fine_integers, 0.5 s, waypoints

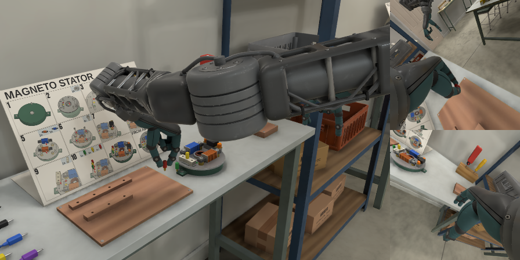R 384 -30 109, 0 0 -100, 100 0 0, 86, tips 15 -4 125, 24 97 125, 6 98 125, -10 40 66. L 511 419 95, 0 0 -100, 31 95 0, 0, tips 15 -35 124, 16 -57 126, 6 -43 71, -10 -40 63. Base. Camera -139 861 529, 70 -58 -41, -63 -77 1
38373,-3009,10851,-22151,-22251,-11,8634,1520,-402,12454,2357,9698,12527,634,9764,12501,-998,4033,6559,51102,41859,9494,-4952,-31011,-46,11,1513,-3502,12419,1589,-5695,12564,647,-4332,7088,-983,-4032,6273,0,0,0

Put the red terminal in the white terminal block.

38375,-3029,10861,-22150,-22251,-12,8619,1515,-402,12442,2411,9719,12527,633,9783,12501,-997,4033,6594,57627,32184,9115,-2156,-31279,-28,0,1486,-3742,12437,1660,-5382,12562,642,-4323,7066,-985,-4031,6310,-2,-6,-1
